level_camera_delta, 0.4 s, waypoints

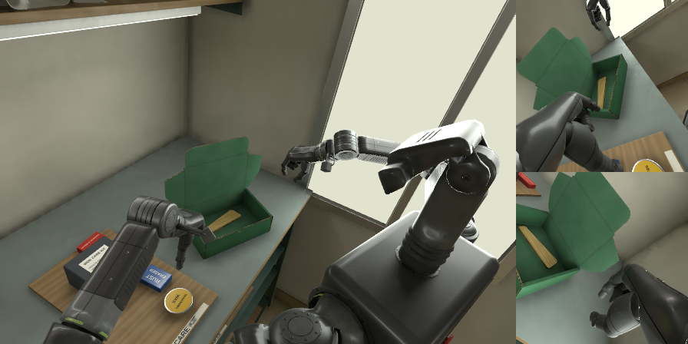R 197 603 842, -12 98 17, -90 -18 41, 14, tips 15 26 124, 15 67 126, 6 44 74, -10 40 66, -22 39 60. L -78 618 512, 4 100 1, -32 3 -95, 66, tips 15 9 124, 15 -101 125, 6 -44 74, -10 -40 66, -22 -39 59. Base. Camera 1621, 8 58 81, 99 -14 0

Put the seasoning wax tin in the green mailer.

R500500500500500500499t500500500i500500500m500500500r500500499l500500500 L485514441499534504501t500500500i500500500m500500499r500500500l500500500 B500500500
